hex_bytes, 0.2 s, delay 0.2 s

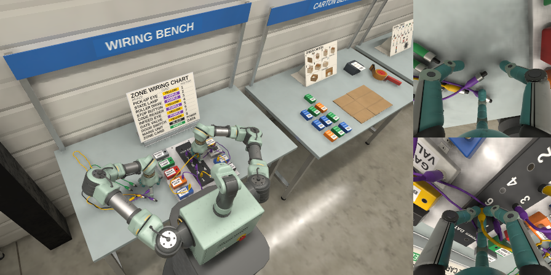R 63 1262 882, 0 100 1, -66 0 -75, 8, tips 0 -12 146, 9 5 146, -12 6 146. L -191 1314 694, -1 100 -1, 73 1 68, 73, tips 0 45 147, 39 -22 146, -39 -22 146. Base. Camera 1332, 7 77 63, 100 -9 0

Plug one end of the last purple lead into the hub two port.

800800800800800800FFF8008008008008008008008008008027FC7F98008008007B5800800800800800800800800800800800800
